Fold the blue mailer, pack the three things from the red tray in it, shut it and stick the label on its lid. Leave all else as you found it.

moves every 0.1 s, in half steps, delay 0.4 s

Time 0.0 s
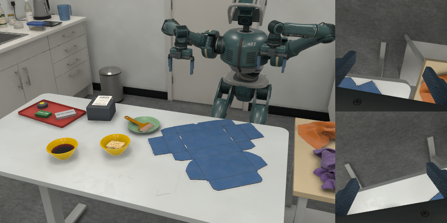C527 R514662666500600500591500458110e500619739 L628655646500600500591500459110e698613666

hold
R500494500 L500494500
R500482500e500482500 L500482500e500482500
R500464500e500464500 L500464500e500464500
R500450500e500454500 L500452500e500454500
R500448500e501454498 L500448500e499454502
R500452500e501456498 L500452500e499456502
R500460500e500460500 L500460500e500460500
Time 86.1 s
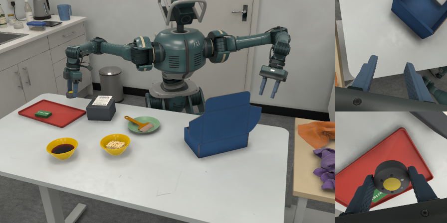C527 R376678633485598489563501423055e396638712 L608663588471589466423500564045e643618679

R591500431500482500500e466496402
R590500432500482500500e471498396
R590500432500482500500
R590500432498482499500
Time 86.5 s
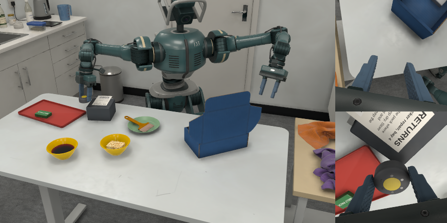C527 R395678619488598487573500432055e388636699 L608663588471589466423500564045e643618679

R588502431498482499500
R590500432498482499500
R592500436500480500500
R596500443500480500500
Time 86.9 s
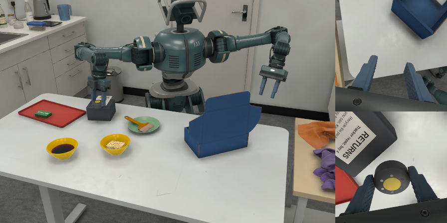C527 R414678605489598486582501442055e382635676 L608663588471589466423500564045e643618679

R602500458498480499500
R607500474498480499500
R611500485500478500500e552500403 Le500500500
R613500489500478500500
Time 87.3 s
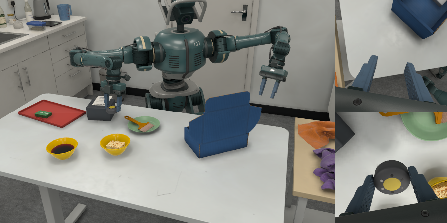C527 R434679590492598485589500454055e384635649 L608663588471589466423500564045e643618679

R613500492498478499500
R613500492500478497500
R613500492501478498500
R612500493500478500500
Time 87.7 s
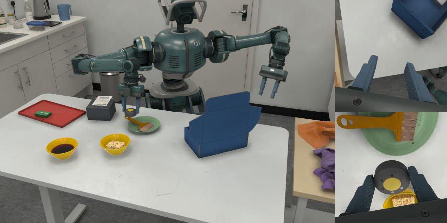C527 R456679584494598484595500468055e394636627 L608663588471589466423500564045e643618679

R612502493500478500500e589496437
R613500492498478499500e595494445
R611500487498478499500e597496452
R611500482498478499500e598498463
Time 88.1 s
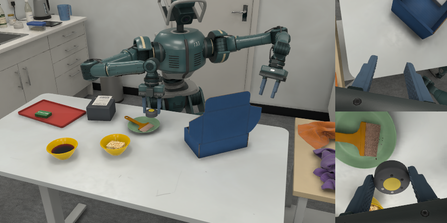C527 R480679582497598483599500483055e410637608 L608663588471589466423500564045e643618679

R609500475501480498500e597494470
R608500466500480500500e596496477
R606500459498480499500
R606500457498478499500
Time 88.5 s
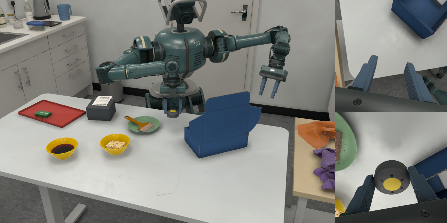C527 R504679580499598482600500500055e431636596 L608663588471589466423500564045e643618679

R602498456498480499500
R602498456498480499500
R604500455498480499500
R598500457498480499500
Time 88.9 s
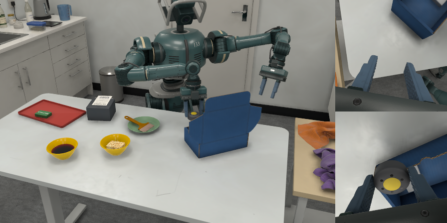C527 R527679573502599483599500515055e453635591 L608663588471589466423500564045e643619679

R560500473498488499500
R520498489
hold
hold
